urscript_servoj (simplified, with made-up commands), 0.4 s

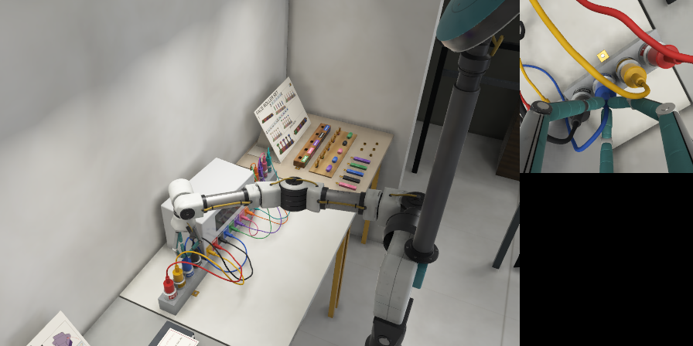R joints 86 -3 -80 42 77 -91 18, 746 33 1023, 5 1 -100, 90 44 5, 5, tips 0 -9 199, 7 5 200, -7 5 200. Torso joints 435. Base. Camera -35 992 2341, 35 -70 -62, -90 -45 0
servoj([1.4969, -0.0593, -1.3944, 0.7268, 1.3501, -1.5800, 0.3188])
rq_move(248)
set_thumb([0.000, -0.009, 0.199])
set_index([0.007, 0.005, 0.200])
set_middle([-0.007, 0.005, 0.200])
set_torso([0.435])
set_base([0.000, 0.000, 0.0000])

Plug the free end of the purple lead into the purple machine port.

servoj([1.4776, -0.0775, -1.4014, 0.6865, 1.3419, -1.5566, 0.2984])
rq_move(255)
set_thumb([0.000, -0.006, 0.199])
set_index([-0.001, -0.001, 0.198])
set_middle([0.001, 0.000, 0.197])
